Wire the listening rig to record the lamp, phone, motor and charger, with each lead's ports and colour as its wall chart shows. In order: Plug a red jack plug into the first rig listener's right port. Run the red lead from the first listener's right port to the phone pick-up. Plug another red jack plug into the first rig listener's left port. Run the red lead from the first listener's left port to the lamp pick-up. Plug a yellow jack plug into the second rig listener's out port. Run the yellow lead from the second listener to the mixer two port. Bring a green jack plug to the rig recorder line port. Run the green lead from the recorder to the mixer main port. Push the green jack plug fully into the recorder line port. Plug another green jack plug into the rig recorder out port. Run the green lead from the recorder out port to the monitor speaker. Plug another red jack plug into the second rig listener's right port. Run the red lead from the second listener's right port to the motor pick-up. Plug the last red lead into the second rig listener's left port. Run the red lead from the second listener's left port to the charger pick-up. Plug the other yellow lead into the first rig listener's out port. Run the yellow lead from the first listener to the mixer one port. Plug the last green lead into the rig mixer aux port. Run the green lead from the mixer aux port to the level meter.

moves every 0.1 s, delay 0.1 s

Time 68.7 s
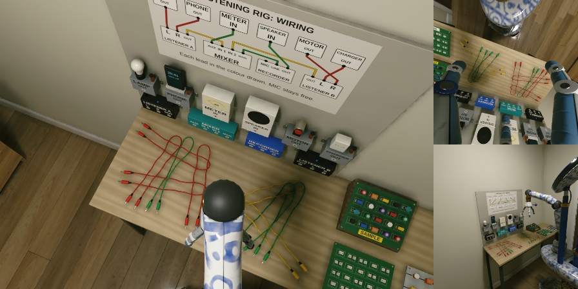C568 R505716286500600500416500554142t500418647i571541647m429541647e504687212

hold
B500503502
B501510505
B502520510
B503530516
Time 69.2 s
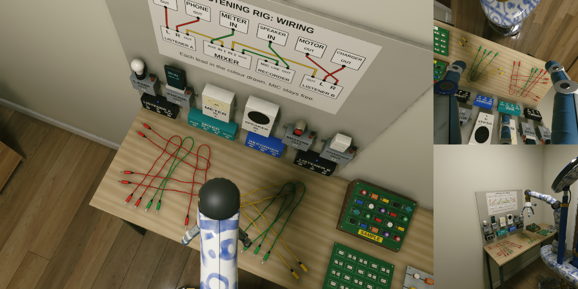C568 R502716288500600500415500553142t500418647i571541647m429541647e503687214

B504537520
B504543523
B504547524
B504549525
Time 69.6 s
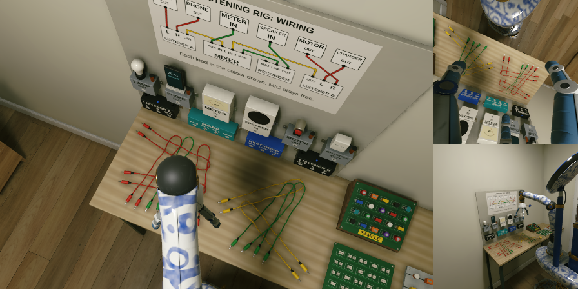C568 R482716299500600500412500548142t500418647i571541647m429541647e489687224

B504547525
B504544523
B504538520
B503531516
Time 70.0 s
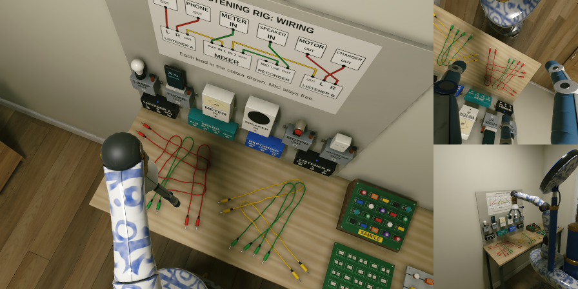C568 R458716309500600500409500541142t500418647i571541647m429541647e469687235

B502522511
B501511506
hold
hold
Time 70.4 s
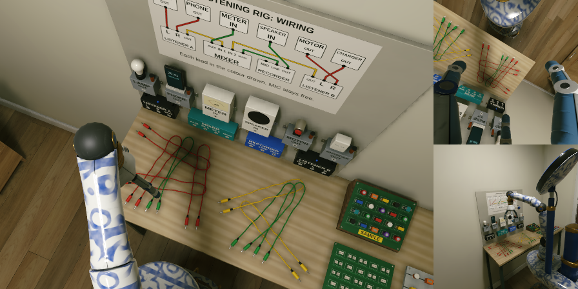C568 R448716313500600499408500538142t500418647i571541647m429541647e460687240

hold
hold
hold
hold
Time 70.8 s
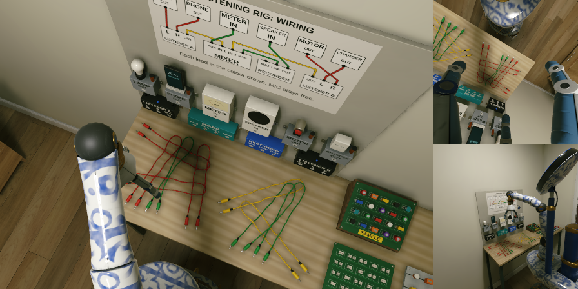C568 R448716313500600499408500538142t500418647i571541647m429541647e460687240

hold
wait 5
R500502501
R498511509500503501500t500506500i495497500m505497500
R497522518500506503500t500512500i490494500m510494500
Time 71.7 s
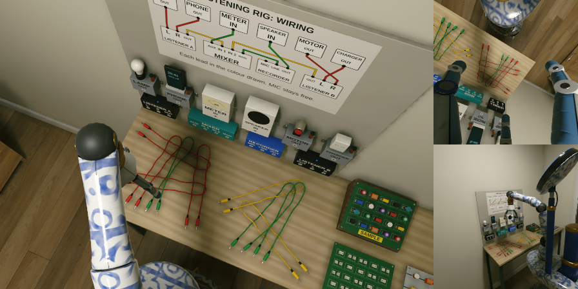C568 R448717314500600500408500539142t500418647i571541647m429541647e460687240

R496528524501509504500t500511500i490494500m510494500
R496530525501511505500t500509499i491495499m509495499
R495531524501512505500t500506500i491495500m509495500
R496531525502514506500t500505500i490495500m510495500
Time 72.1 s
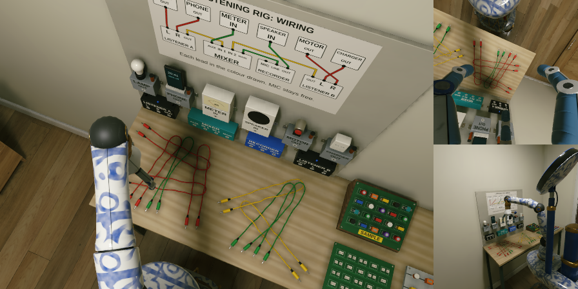C568 R446729324494600500415494552118t500432647i558533647m442533647e459688245

R496531526502515507500t500506500i490494500m510494500
R495531525502516507500t500507500i490494500m510494500
R495532525502517507500t500508500i490494500m510494500
R496532525502517508500t500508500i490494499m510494499
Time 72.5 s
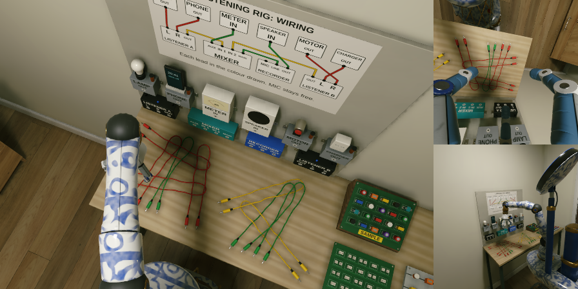C568 R443743335485599504430486570095t500440647i546526647m454527647e458689250

R496531525502518508500t500508500i490494495m510494495
R495531525502519508500t500508500i490494491m510494491
R495531525502519508500t500508500i489494487m511494487
R496531525502518508500t500511496i490495491m510494491
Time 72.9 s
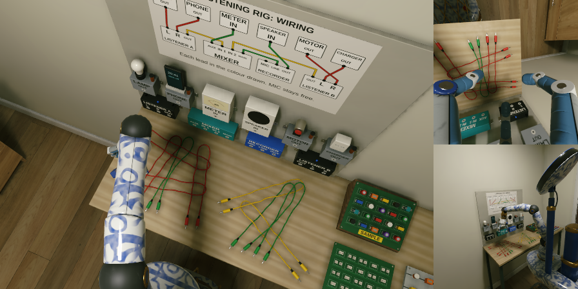C568 R441757346476596511454478586067t500450647i533519640m467519640e457691257

R496532525502519508500t500512492i491495495m509495495
R495532525502519509500t500512488i491495498m509495498
R495531525502519509500t500512490i495497499m505497499
R495531525502519508500t500510494i496497500m504497500
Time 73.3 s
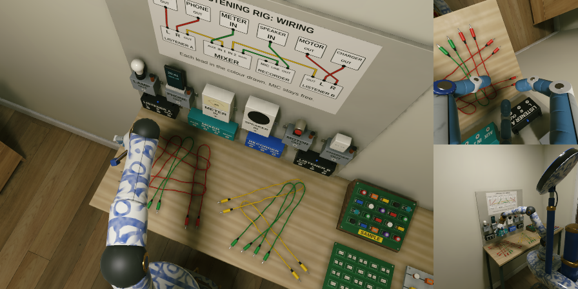C568 R439773359468592522486473595037t500467635i521512633m479512633e455696266

R495531525502518508500t500507497e493510517
R495532525502517507500t500505499i498499500m502499500
R494532525502517507500t500504500
R495532524502516507500t500505500
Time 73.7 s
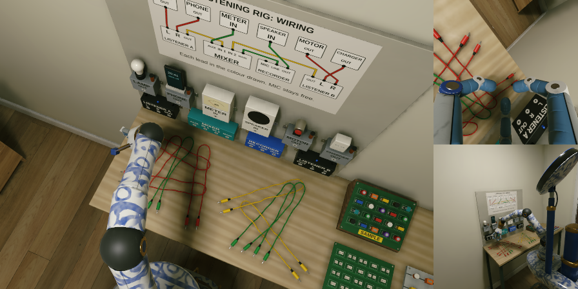C568 R437786369466589531511471595029t500475633i519511633m481510633e453699272

R495532524502515507500
R495532524502514506500
R495532522502512505500
R495531519502511504500
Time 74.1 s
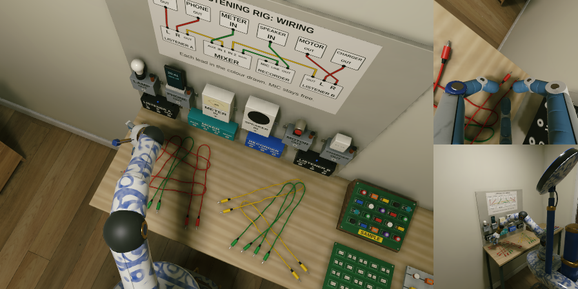C568 R435800380466585540534472590026t500479633i518511633m482511633e451706282

R497527513502508503500
R498522508501505503500
R499513504
hold
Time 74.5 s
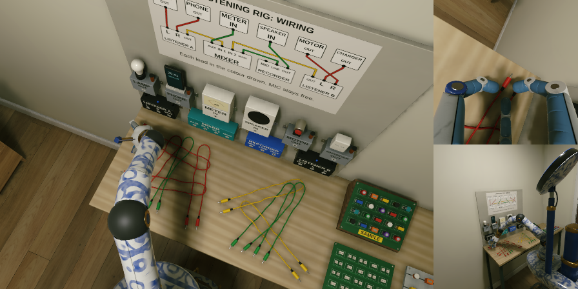C568 R434811385466583544544473585026t500479633i518511633m482511633e451713289

hold
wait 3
R500499500
R499499500
hold
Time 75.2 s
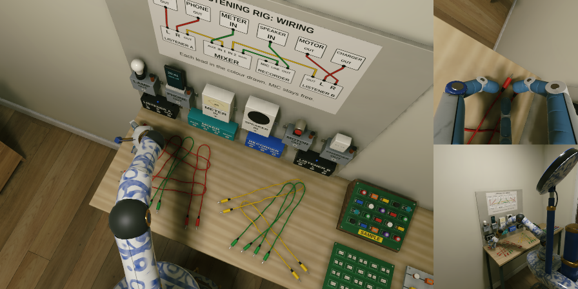C568 R434811385466583544544473585026t500479633i518511633m482511633e452714289

hold
hold
R499502509501501500500
R498506517
R498511515
